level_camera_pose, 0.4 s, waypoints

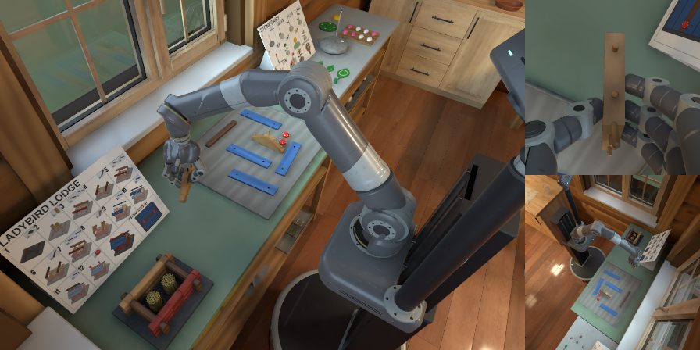R -221 890 756, -2 100 -1, -99 -2 12, 14, tips 0 -20 175, 30 18 178, 0 18 178, -30 18 178. Base. Camera 1025, 3 75 66, 100 -4 0
R445722439498600499401498512014t500500500i500500500m500500500r500500500 B500500500

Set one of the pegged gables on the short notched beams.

R439717400498600497406497467000t500519492i500491496m500488496r500491496
